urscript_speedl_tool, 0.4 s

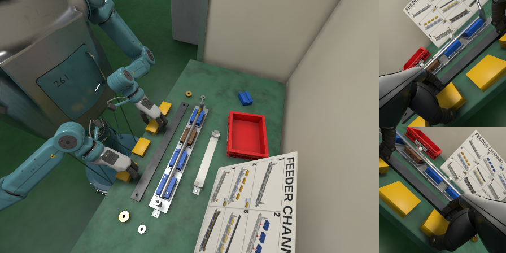R -209 605 212, 1 100 0, 94 -1 -35, 41, tips 15 18 124, 21 73 125, 4 74 125. L -134 605 410, 0 100 -1, -94 0 35, 41, tips 15 -18 124, 21 -74 125, 4 -74 125. Base. Camera 634, 2 83 56, 100 -3 0

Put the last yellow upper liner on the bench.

speedl(in_tool([0.001, -0.004, 0.020, 0.00, 0.00, 0.00]), a=5) # right
rq_move(187) # right
set_thumb([-0.005, -0.028, 0.008]) # right
set_index([0.001, 0.020, 0.005]) # right
set_middle([0.000, 0.012, 0.002]) # right
speedl(in_tool([0.000, 0.004, 0.020, 0.00, 0.00, 0.00]), a=5) # left
rq_move(187) # left
set_thumb([-0.003, 0.028, 0.005]) # left
set_index([0.001, -0.019, 0.005]) # left
set_middle([-0.001, -0.010, 0.003]) # left
set_base([0.000, 0.000, 0.000])
